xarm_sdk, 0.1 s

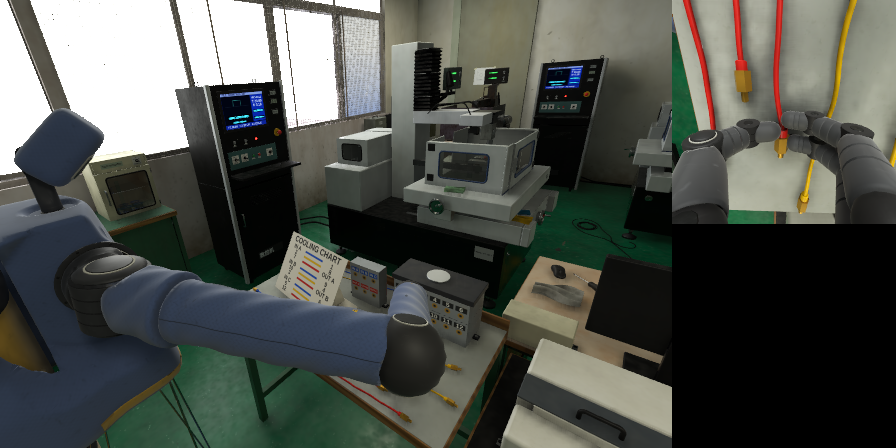R 661 -546 861, 0 0 -100, 100 -1 0, 3, tips 0 -15 157, 15 6 159, -15 14 159. Base. Camera -15 -938 1787, 67 63 -40, 66 -74 -7
arm.set_servo_cartesian([661.1, -546.2, 860.7, -179.9, -0.1, 89.3])
arm.set_gripper_position(16)
arm.move_thumb(0.0, -15.4, 157.4)
arm.move_index(15.2, 5.8, 159.5)
arm.move_middle(-15.2, 14.0, 159.1)
base.move(0.0, 0.0, 0.0)

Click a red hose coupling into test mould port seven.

arm.set_servo_cartesian([662.0, -544.3, 893.9, -179.8, -0.1, 91.8])
arm.set_gripper_position(0)
arm.move_thumb(0.0, -2.4, 150.4)
arm.move_index(15.2, -6.2, 153.4)
arm.move_middle(-15.2, 3.0, 153.4)
